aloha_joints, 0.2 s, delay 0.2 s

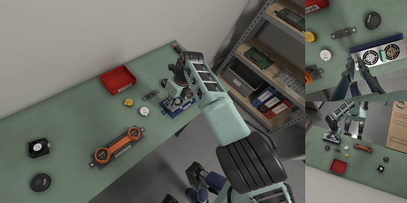R joints -37 43 -71 98 -137 -71 -36, 515 -91 56, 1 -1 -100, -14 -99 1, 14. Torso joints 253. Base. Camera 366 335 722, 27 -47 -84, -71 -68 15
[-0.652, 0.746, -1.233, 1.705, -2.399, -1.235, -0.621, 0.10, 0.253, 0.000, 0.000, 0.000]

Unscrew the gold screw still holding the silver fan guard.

[-0.687, 0.846, -1.355, 1.707, -2.283, -1.313, 0.010, 0.00, 0.254, 0.000, 0.000, 0.000]
